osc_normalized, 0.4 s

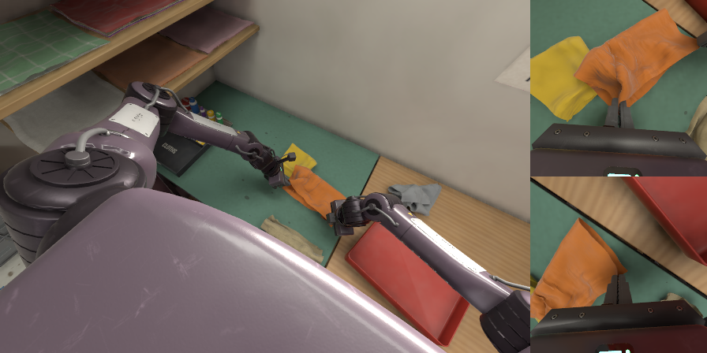R 461 -17 47, 17 13 -98, -77 -60 -21, 1. L 505 206 46, 30 -40 -87, -79 -61 0, 2. Base. Head 35 59. Camera 112 40 806, 41 29 -86, 57 -82 0

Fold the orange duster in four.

[-0.005, -0.003, -0.015, -0.004, 0.006, 0.000, 1.00, -0.006, 0.001, -0.011, 0.000, 0.000, 0.000, 0.95, 0.000, 0.000, 0.000, 0.000, 0.000]
